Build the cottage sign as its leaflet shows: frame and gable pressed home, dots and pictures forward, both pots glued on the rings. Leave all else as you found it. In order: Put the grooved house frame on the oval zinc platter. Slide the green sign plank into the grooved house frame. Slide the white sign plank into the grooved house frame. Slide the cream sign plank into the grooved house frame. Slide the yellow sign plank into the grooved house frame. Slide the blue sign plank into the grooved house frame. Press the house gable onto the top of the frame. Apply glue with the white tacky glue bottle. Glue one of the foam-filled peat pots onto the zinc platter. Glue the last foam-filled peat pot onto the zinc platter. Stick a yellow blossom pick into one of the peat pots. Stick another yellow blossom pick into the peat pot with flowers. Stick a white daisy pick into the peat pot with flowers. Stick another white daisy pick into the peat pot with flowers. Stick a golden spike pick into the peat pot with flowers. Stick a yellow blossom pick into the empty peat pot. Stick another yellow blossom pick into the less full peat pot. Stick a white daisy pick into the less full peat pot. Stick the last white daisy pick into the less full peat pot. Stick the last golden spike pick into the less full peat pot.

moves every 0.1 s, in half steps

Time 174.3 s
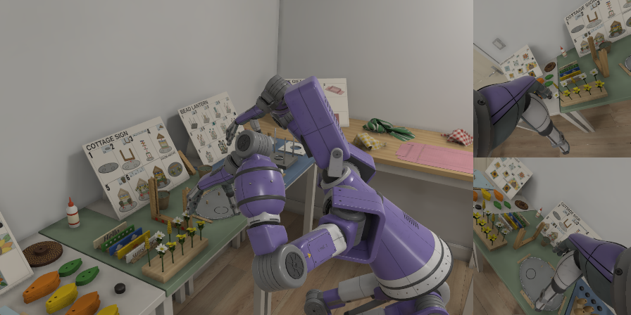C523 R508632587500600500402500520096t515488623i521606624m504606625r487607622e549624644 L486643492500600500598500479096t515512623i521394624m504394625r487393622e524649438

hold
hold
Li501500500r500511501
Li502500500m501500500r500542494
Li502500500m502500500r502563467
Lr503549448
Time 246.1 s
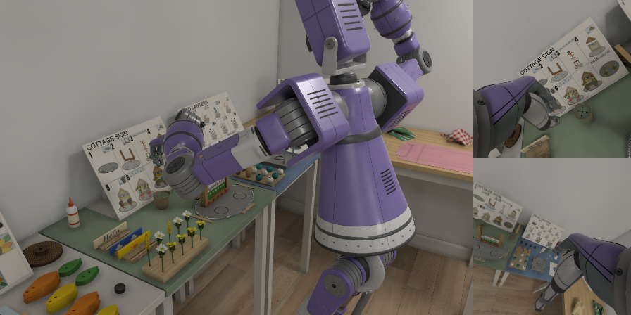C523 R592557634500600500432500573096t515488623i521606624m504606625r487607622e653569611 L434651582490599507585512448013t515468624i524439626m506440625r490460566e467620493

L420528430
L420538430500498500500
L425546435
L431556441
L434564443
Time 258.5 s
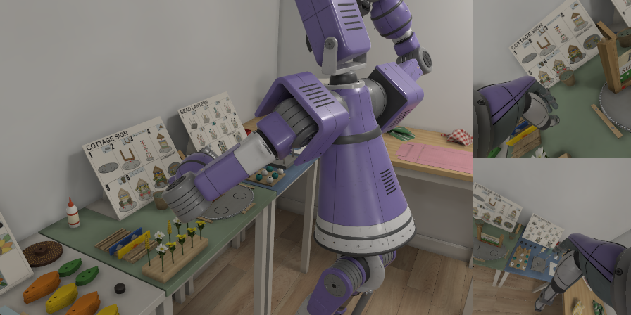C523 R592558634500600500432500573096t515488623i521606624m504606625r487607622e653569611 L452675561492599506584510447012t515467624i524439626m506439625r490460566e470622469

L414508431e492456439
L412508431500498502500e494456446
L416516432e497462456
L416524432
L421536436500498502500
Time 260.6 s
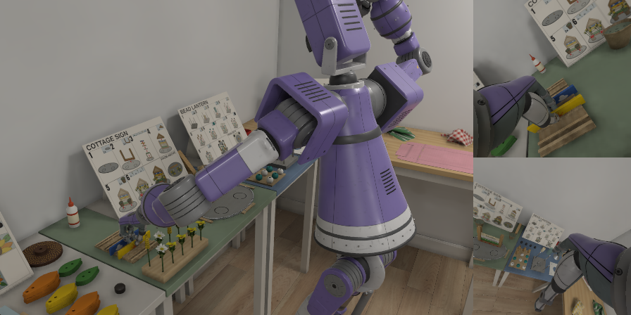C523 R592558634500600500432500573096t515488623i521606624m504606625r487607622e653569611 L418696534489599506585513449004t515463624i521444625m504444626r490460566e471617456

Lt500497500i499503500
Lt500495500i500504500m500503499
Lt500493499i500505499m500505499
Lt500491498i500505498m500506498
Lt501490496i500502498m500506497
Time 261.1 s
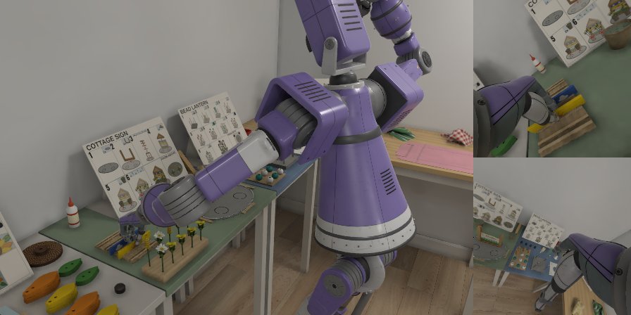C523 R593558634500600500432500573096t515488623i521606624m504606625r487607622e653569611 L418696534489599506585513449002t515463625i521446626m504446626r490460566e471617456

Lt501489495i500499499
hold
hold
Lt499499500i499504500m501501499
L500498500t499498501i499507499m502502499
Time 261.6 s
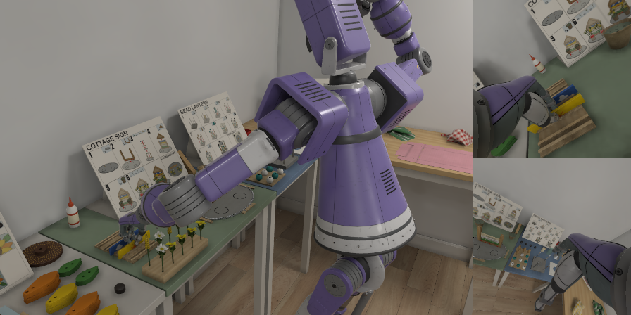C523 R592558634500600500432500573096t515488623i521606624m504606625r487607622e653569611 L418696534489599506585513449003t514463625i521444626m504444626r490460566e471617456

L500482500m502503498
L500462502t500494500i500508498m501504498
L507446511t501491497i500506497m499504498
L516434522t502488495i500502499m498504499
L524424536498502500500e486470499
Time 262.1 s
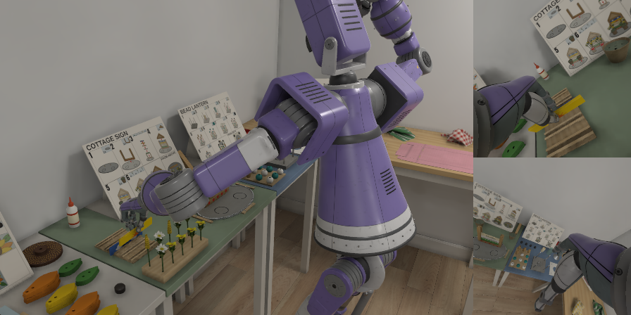C523 R592557634500600500432500573096t515488623i521606624m504606625r487607622e653569611 L421683537489599506585513449002t514463625i521446626m504446625r490460566e470612454

L531416545
L535412549500502498500
L537414548
L538416552
L540420556
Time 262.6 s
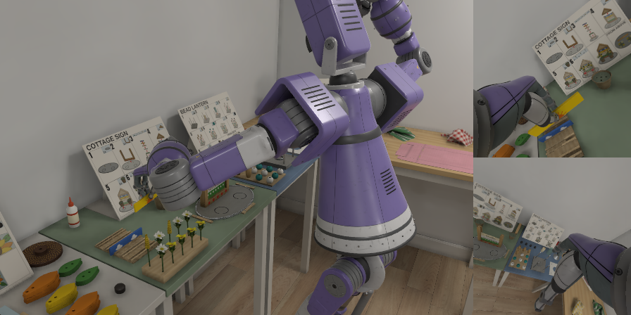C523 R592557634500600500432500573096t515488623i521606624m504606625r487607622e653569611 L430659550489599506584512448002t515462624i521445626m503446625r490460566e466608458

L543428562500502500500
L547438567
L554446575e488512576
L556456579500502500500e491512585
L557468581e497516591
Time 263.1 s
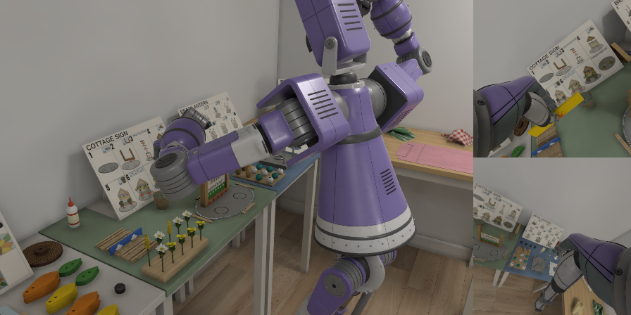C523 R593558634500600500432500573096t515488623i521606624m504606625r487607622e653569611 L444644570489599507584513447002t515462624i521445626m503446625r490460566e463611476

L559482582e504518596
L561488586500502500500
L561494584
L563498584500502500500
L563500586
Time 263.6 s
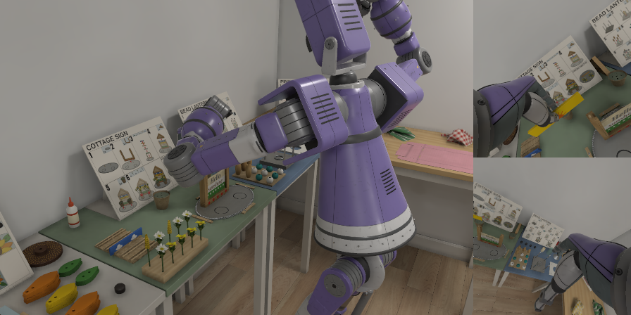C523 R592558634500600500432500573096t515488623i521606624m504606625r487607622e653569611 L461642593490599506583512445002t515462624i521445626m503446625r490460566e467616502

L561504586e532502591
L561508584500502500500e535498585
L561516582e545500580
L558524578502502500500e550504573
L542538560e541510548
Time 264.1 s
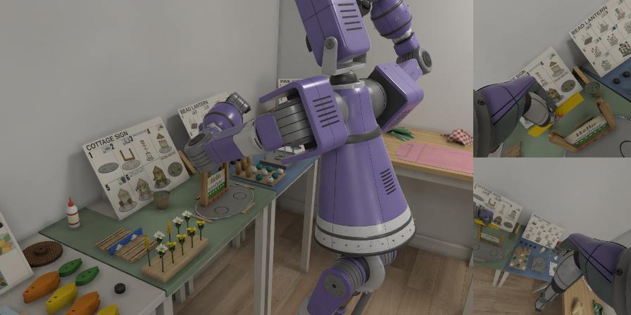C523 R593558634500600500432500573096t515488623i521606624m504606625r487607622e653569611 L477647615490599506582511444002t515462624i521445626m503446625r490460566e478616526

L528548537
L512532517
hold
hold
hold
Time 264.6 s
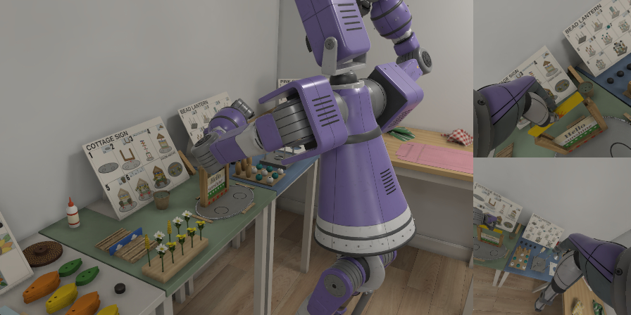C523 R592557634500600500432500573096t515488623i521606624m504606625r487607622e653569611 L480652619490599507582512444002t515462624i521445626m503446625r490460566e482618530

hold
L502502502493508509500
L504504502486512518500
L502502502489508513500
hold
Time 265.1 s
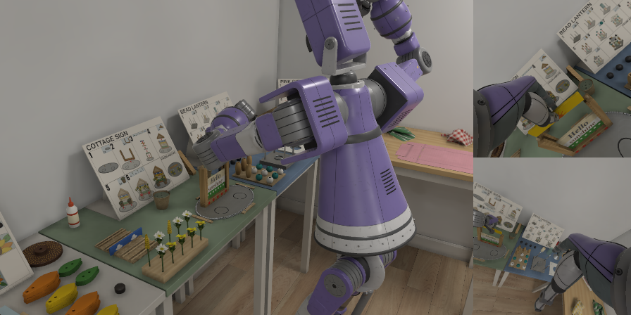C523 R593558634500600500432500573096t515488623i521606624m504606625r487607622e653569611 L480652619482598501578515439002t515462624i521445626m503446625r490460566e483617531

L500506500
L500510500
L500512500
L502510500
L502508502
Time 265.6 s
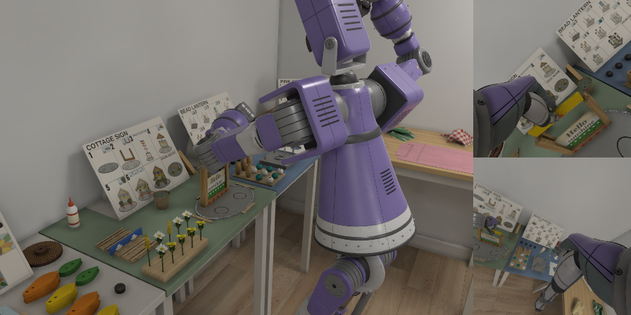C523 R592558634500600500432500573096t515488623i521606624m504606625r487607622e653569611 L480655619482598501578514439002t515462624i521445626m503446625r490460566e483618531

L502508502
L500512502
L500514500502500500500
L498514496508500495500
L497514494511500493500
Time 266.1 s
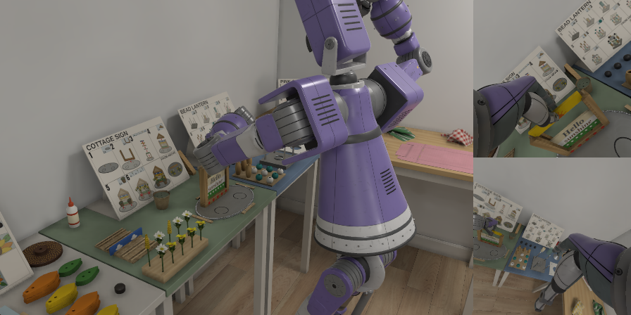C523 R593558634500600500432500573096t515488623i521606624m504606625r487607622e653569611 L480658619485599504578515439002t515462624i521445626m503446625r490460566e484620530

L498508496508500495500
L498502498504500498500
hold
hold
L500512500496500502500
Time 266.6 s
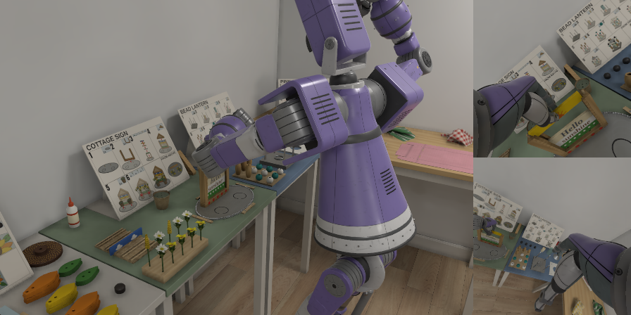C523 R593558634500600500432500573096t515488623i521606624m504606625r487607622e653569611 L480659619486599507578515440002t515462624i521444626m503446625r490460566e483621528

L500526502494500503500
L500540502496500502500
L500546500t499498500i500501499m502499500e506510499
L500536500t499497500i500500499
L500524498m502500499
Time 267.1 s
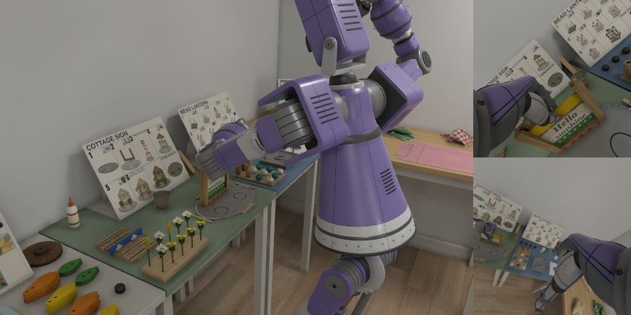C523 R592558634500600500432500573096t515488623i521606624m504606625r487607622e653569611 L480669619485599504578515439004t515462625i521443626m505444626r490460566e485623528

L500510500t499494499i500504498
L500504500t499493498i499507497m500503498
Lt499493497i499509497m499504498
hold
Lt499499499i500501500m499501500
Lt500499500m501500500
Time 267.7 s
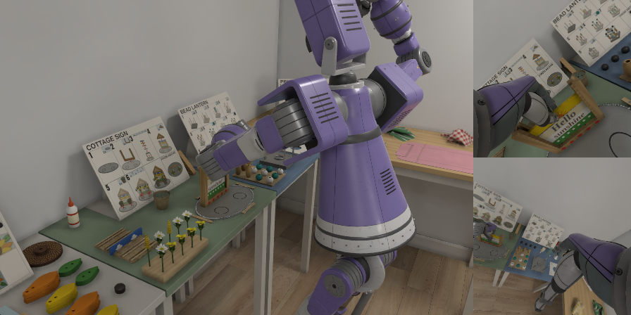C523 R592558634500600500432500573096t515488623i521606624m504606625r487607622e653569611 L480670619485599505578515439004t514463625i521444626m504445625r490460566e485624528

Lt500500501i500499500m501499500
Lt500500501i500499500m501498500
Lt500501500i500498500m500498500
Lt500502500i500497500m500497500
L500496500t500505499i500495500m500496500
L502476498t501504499i501497500
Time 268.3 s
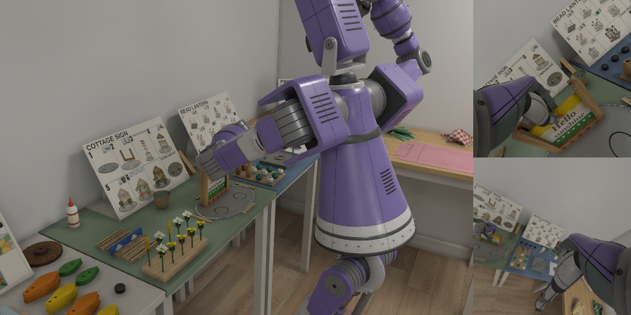C523 R592558634500600500432500573096t515488623i521606624m504606625r487607622e653569611 L480670619485599505578515439010t514466625i521440626m505441625r490460566e485624528

L509454493i502499500m501498500
L528448483i502501500
L545450467500498498500
L528458445t500499500
L498470428500498498500e463498452
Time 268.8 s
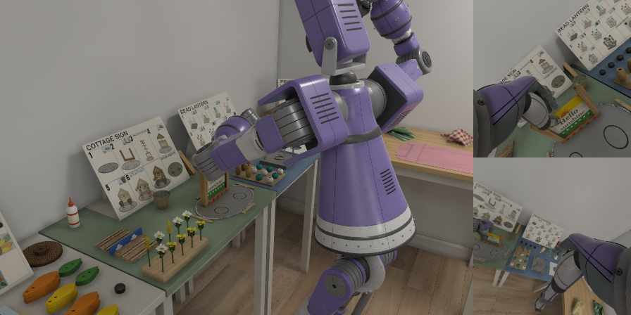C523 R593558634500600500432500573096t515488623i521606624m504606625r487607622e653569611 L486657611485599505579515440014t515468624i523439626m506439625r490460566e482623525

L467482415500496498500
L444488409
L437496412500498498500
L433498415500496498500e458486404
L429500417e464478403
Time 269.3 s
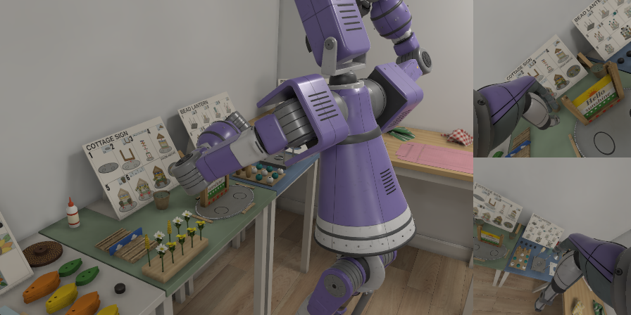C523 R592558634500600500432500573096t515488623i521606624m504606625r487607622e653569611 L473654588486599506580515442013t515467624i523439626m506439625r490460566e470622502

L427502417500498498500e469476399
L429504419500498498500e477474400
L425508417500496498500e483470399
L424514424
L424526426500498498500
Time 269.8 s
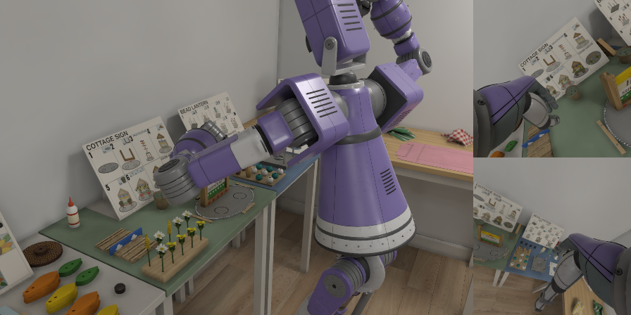C523 R592558634500600500432500573096t515488623i521606624m504606625r487607622e653569611 L453656566487599506582514444013t515467624i523439626m506439625r490460566e465614475

L422534432
L423540440502496500500
L424550444
L424560448500496498500
L427566455e504494481
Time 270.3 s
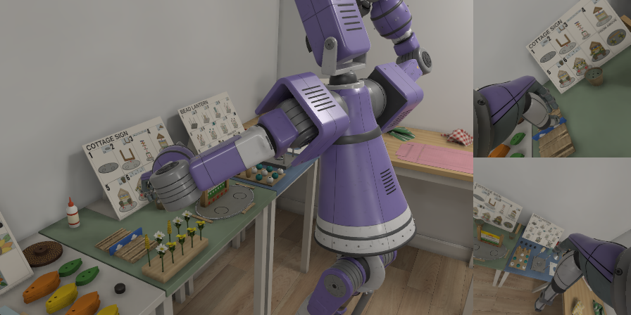C523 R593558634500600500432500573096t515488623i521606624m504606625r487607622e653569611 L432668549489599505583512446013t515467624i523439626m506439625r490460566e466609459

L427570459502498500500
L430572465502498500500
L434574467
L445564474500498500500
L456552479500496500500
